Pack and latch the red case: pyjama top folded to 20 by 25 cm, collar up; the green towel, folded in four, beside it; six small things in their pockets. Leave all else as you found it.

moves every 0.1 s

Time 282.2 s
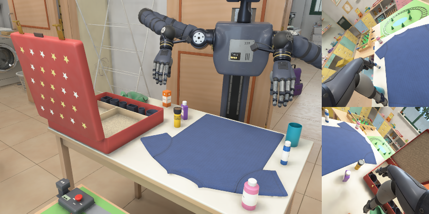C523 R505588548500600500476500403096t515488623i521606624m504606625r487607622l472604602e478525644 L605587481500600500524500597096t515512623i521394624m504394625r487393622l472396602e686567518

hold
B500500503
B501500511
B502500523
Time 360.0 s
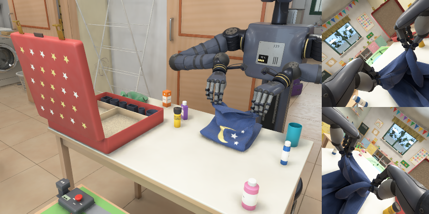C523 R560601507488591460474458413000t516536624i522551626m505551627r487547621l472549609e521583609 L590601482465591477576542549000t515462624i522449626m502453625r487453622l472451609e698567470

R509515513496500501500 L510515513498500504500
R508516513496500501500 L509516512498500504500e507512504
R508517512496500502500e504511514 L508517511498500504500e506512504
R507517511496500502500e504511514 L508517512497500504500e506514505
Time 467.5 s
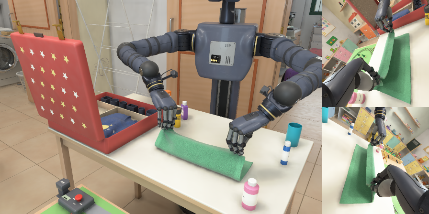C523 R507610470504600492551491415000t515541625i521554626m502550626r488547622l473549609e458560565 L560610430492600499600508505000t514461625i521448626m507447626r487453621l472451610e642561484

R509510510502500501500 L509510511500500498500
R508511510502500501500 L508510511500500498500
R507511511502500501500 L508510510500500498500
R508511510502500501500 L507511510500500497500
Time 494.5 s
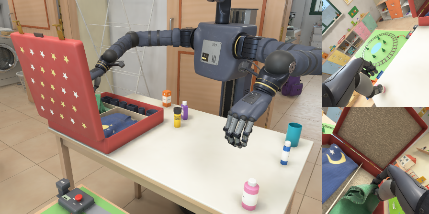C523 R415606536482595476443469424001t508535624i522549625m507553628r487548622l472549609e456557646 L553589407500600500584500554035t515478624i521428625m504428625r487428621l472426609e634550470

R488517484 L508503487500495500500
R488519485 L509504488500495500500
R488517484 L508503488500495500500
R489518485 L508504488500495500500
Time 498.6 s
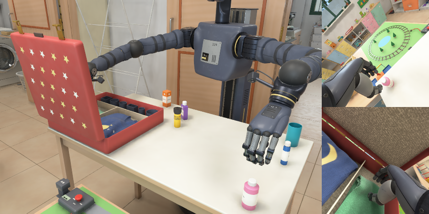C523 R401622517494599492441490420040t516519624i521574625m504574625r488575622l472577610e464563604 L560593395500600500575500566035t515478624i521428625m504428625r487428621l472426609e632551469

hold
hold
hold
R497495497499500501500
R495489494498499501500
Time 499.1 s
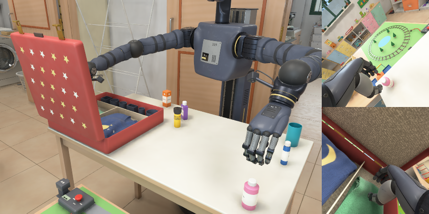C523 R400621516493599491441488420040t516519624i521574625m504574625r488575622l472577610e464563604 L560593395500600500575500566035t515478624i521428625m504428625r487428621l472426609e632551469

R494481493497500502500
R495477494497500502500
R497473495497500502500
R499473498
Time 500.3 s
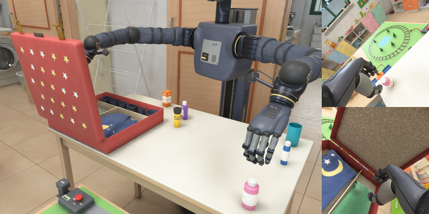C523 R409593521496600494446492416040t515519624i521574625m504574625r488575622l472577610e459547616 L560593395500600500575500566035t515478624i521428625m504428625r487428621l472426609e632551469

R520487514503497498500
R521488513502497498500
R521489512502496498500
R522490512502496498500
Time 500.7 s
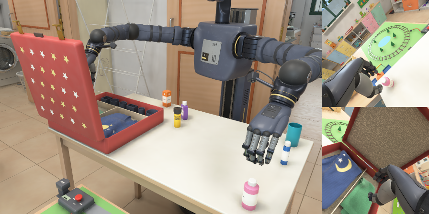C523 R419588527498600497451496413040t515519624i521574625m504574625r488575622l472577610e457543625 L560593395500600500575500566035t515478624i521428625m504428625r487428621l472426609e631551469

R523492511503496499500
R523493511503496499500
R519496508502497499500e500493511
R512498506501498499500
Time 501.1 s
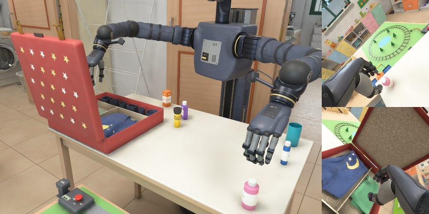C523 R428586531499600500455500411040t515519624i521574625m504574625r488575622l472577610e457540631 L560593395500600500575500566035t515478624i521428625m504428625r487428621l472426609e631551469

hold
R501500501
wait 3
Rt499497501i500505502m500502501r500499500
Rt499487502i501513502m500510502r500486494l501496499
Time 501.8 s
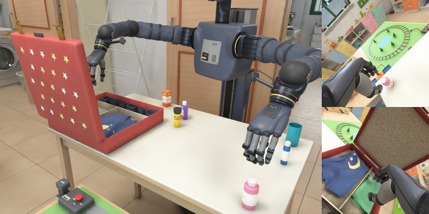C523 R428585532500600500456500410041t515519624i521575625m504574625r488574622l472577610e457540632 L560593395500600500575500566035t515478624i521428625m504428625r487428621l472426609e632551469

Rt500477501i502523501m501521502r501470477l505474490
Rt500474498i502523499m502527500r502468457l507463471
Rt500481497i502516498m502523498r501481454l505469456
Ri501510497r501494471l502488463
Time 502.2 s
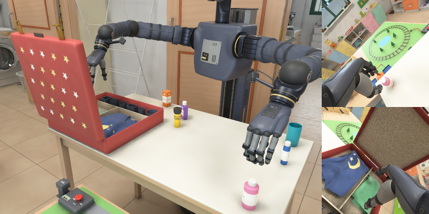C523 R428585532500600500456500410094t515492624i523601626m506601626r489540581l479540582e457540632 L560593395500600500575500566035t515478624i521428625m504428625r487428621l472426609e632551469

Rl500499478
Rr501500498l501500495
R502499500t500503501i500494501m500495500r500500496l500500496
R511500500t500511501i500484501m500487500l500500498
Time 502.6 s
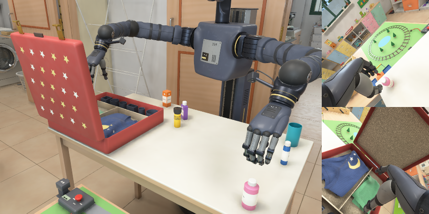C523 R429585532500600500456500410096t515489623i524605624m506606625r490540569l479538562e457540632 L560593395500600500575500566035t515478624i521428625m504428625r487428621l472426609e632551469

R521500501500501500500i500484501
R532500502500503500500t500512500i500488500m500488500
R539500503500503500500t500510500i500488500m500488500
R541501503500503499500t500512500i500487500m500488500e502490506
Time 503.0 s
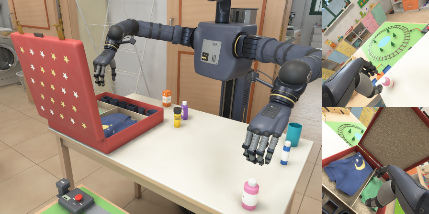C523 R441585532499600500453500412070t515503624i523586625m506589625r490540566l478539560e457538635 L560593395500600500575500566035t515478624i521428625m504428625r487428621l472426609e632551469

R541502502500503499500t500513500i500494500m500488500
R542503502500502500500t500511500i500495500m500495500
R542503502500502500500t500503500m500495500
R542503502500503499500t500503500m500497500
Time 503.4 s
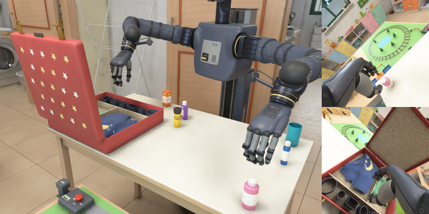C523 R459587534500600500450500414048t515516625i523577625m506579625r490540566l478539560e458535635 L560593395500600500575500566035t515478624i521428625m504428625r487428621l472426609e631551469

R542503501500503499500t501503500i500498500
R541504501500503500500t501515498i500493499m500493499r500501498l501501498
R541504501500502500500t500504500i500498500m500498500r500501500l501500500e503492485
R542505501500502500500t500498500i500502500m500501500
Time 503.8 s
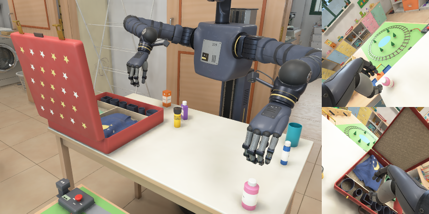C523 R477588534500600499446499416033t515525624i523572625m506573625r490540565l479539559e459532630 L560593395500600500575500566035t515478624i521428625m504428625r487428621l472426609e631551469

R542506501500502499500r500500501
R541506501500502499500
R540508501
R541510501501501500500e508495471
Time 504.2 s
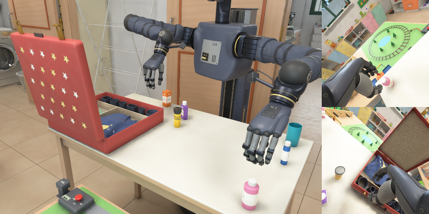C523 R495591535500600499444499417044t515518624i523576625m506576625r490540566l479539560e460531620 L560593395500600500575500566035t515478624i521428625m504428625r487428621l472426609e632551469

R541511501501501500500
R540512500500502500500
R540513500
R539514500500501500500
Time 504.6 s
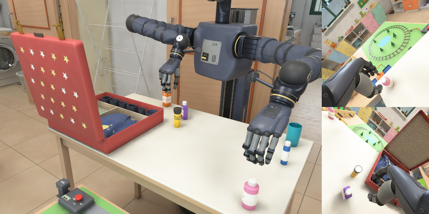C523 R513596535500600499442500419044t515518624i523576625m506576625r490540566l479539560e465531605 L561593395500600500575500566035t515478624i521428625m504428625r487428621l472426609e632551469

R537514500500501500500
R529511500
R519507500e511501482
R509503501
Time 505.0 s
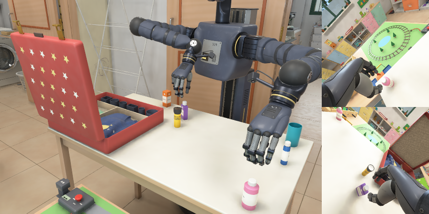C523 R526601535500600499441500419044t515518624i523576625m506576625r490540566l479539560e471533593 L561593395500600500575500566035t515478624i521428625m504428625r487428621l472426609e632551469

hold
hold
R500500500500501500500
hold
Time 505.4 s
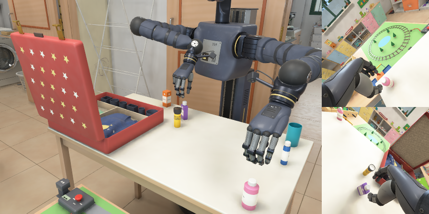C523 R526601535500600499440500420044t515518624i523576625m506576625r490540566l479539560e472533593 L560593395500600500575500566035t515478624i521428625m504428625r487428621l472426609e632551469

hold
R500504500t500504500i500496500m500496500
R500508500t500506500i500498500m500498500r500500499
R500512500t501518496i499492499m500492498r500500497l500500498
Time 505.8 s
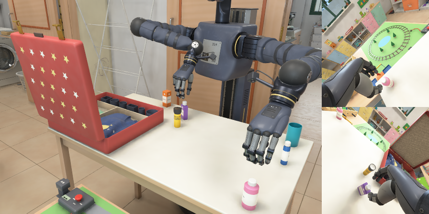C523 R526603535500600499440500420040t515519624i523575625m506575625r490540566l479539560e472534592 L560593395500600500575500566035t515478624i521428625m504428625r487428621l472426609e632551469

R499515499501499500500t500504500i500498500m500498500r500500499l499500500
R500516499t501514497i500492499m500492498r500500498l500500498
R500514499t499491502i501502501m500502501r500500502l500500501
R500511500
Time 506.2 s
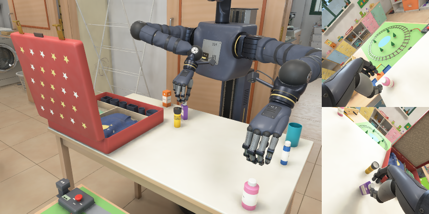C523 R526609534500600500441500419022t516532623i523569625m506569624r490540564l478539558e472538591 L560593395500600500575500566035t515478624i521428625m504428625r487428621l472426609e632551469

R500508500
hold
hold
hold
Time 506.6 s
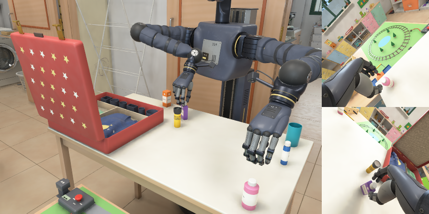C523 R526612534500600500441500419036t515522624i524572626m506572625r490540566l478539559e472540590 L560593395500600500575500566035t515478624i521428625m504428625r487428621l472426609e632551469

hold
Rt500506500i500494500m500496500
hold
Rt500506500i500494500m500496500
Rt500505500i500494500m500496501
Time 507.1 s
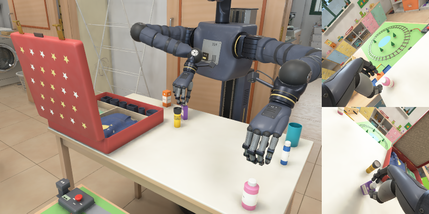C523 R526612534500600500441500419026t515527625i524566626m506568625r490540566l478539559e472540590 L560593395500600500575500566035t515478624i521428625m504428625r487428621l472426609e632551469

Rt500505500i500494500m500496501
Ri500494500m500495500
Rt500504500i500493500m500494500
Rt501500500i500498500m500494500
